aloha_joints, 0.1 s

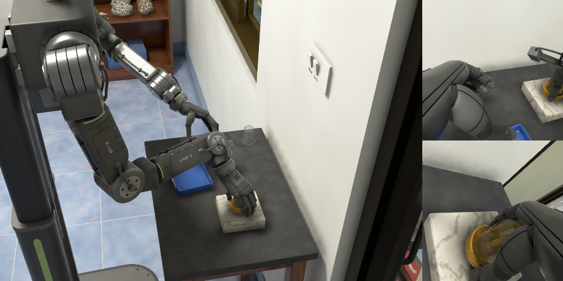R joints 6 0 -28 80 -34 -81 85, 455 -131 51, 0 0 -100, 61 -79 0, 62, tips 13 1 105, 18 76 105, 3 77 105, -11 77 102, -23 77 91. L joints 10 48 -58 112 7 -25 90, 392 72 148, 0 -68 -73, -100 0 0, 62, tips 13 -2 105, 18 -76 105, 3 -77 105, -10 -77 102, -24 -79 90. Torso joints 920. Base. Camera 127 -1109 1088, 19 76 -62, 97 -24 0
[0.177, 0.834, -1.008, 1.956, 0.116, -0.444, 1.571, 0.77, 0.013, -0.002, 0.105, 0.018, -0.076, 0.105, 0.003, -0.077, 0.105, -0.010, -0.077, 0.102, -0.024, -0.079, 0.090, 0.108, 0.001, -0.494, 1.404, -0.594, -1.409, 1.478, 0.78, 0.013, 0.001, 0.105, 0.018, 0.076, 0.105, 0.003, 0.077, 0.105, -0.011, 0.077, 0.102, -0.023, 0.077, 0.091, 0.920, 0.000, 0.000, 0.000]

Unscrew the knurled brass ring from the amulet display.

[0.178, 0.834, -1.008, 1.956, 0.117, -0.443, 1.571, 0.77, 0.013, -0.002, 0.105, 0.018, -0.077, 0.105, 0.003, -0.077, 0.105, -0.010, -0.077, 0.102, -0.024, -0.079, 0.090, 0.109, -0.001, -0.495, 1.401, -0.596, -1.411, 1.478, 0.70, 0.013, 0.006, 0.105, 0.018, 0.071, 0.105, 0.003, 0.072, 0.105, -0.011, 0.072, 0.102, -0.024, 0.069, 0.092, 0.920, 0.000, 0.000, 0.000]
